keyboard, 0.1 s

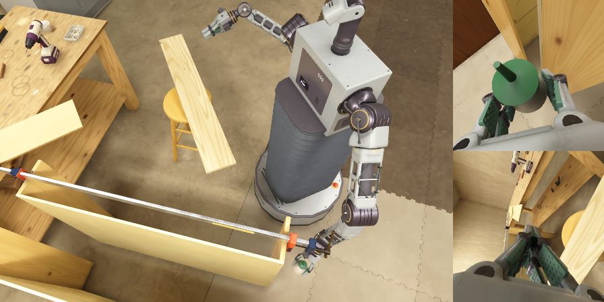R -167 1053 1325, -89 33 -32, 31 94 12, 0. L 302 1687 247, -46 77 -43, -69 -1 72, 58. Camera 2119, -5 87 50, 100 5 0

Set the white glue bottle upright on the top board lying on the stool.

R> r3 L> r3 s1 x6
